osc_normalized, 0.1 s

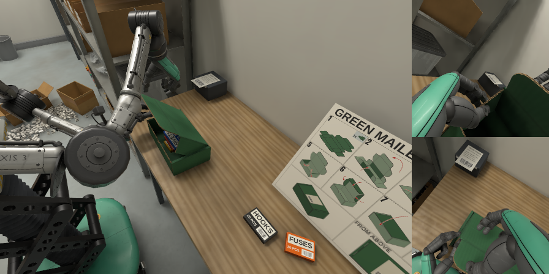R 505 -2 1015, -42 18 -89, 91 5 -42, 60, tips 15 9 124, 23 84 125, 6 84 125, -10 41 66, -21 39 59. L 491 34 902, 94 -28 -20, -31 -95 -10, 0, tips 20 -42 123, 25 -55 126, 7 -54 126, -10 -43 56, -22 -42 50. Base. Camera 338 -581 1394, 36 60 -72, 86 -51 1

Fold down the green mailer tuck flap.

[0.001, 0.001, -0.039, -0.001, 0.001, -0.041, -0.26, 0.000, 0.000, 0.000, 0.000, 0.000, 0.000, 0.000, 0.000, 0.000, 0.000, 0.000, 0.000, 0.000, 0.000, 0.000, 0.000, 0.000, 0.000, 0.000, 0.000, 0.000, 1.00, 0.000, 0.000, 0.000, 0.000, 0.000, 0.000, 0.000, 0.000, 0.000, 0.000, 0.000, 0.000, 0.000, 0.000, 0.000, 0.000, 0.000, 0.000]
